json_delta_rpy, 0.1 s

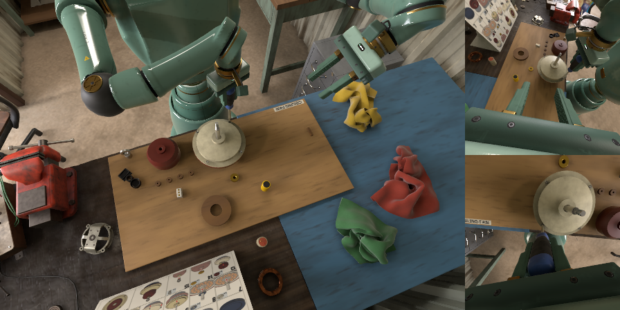R 365 56 216, 1 0 -100, 31 -95 0, 29. L 500 237 360, -1 -71 -70, -100 1 0, 45. Base. Camera 770 -78 801, -36 13 -93, 34 94 0

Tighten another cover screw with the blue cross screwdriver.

{"right": {"position": {"x": -0.4, "y": 0.0, "z": 0.9}, "rotation": {"roll": 0.0, "pitch": -0.1, "yaw": -11.2}, "grip": 0.17}}
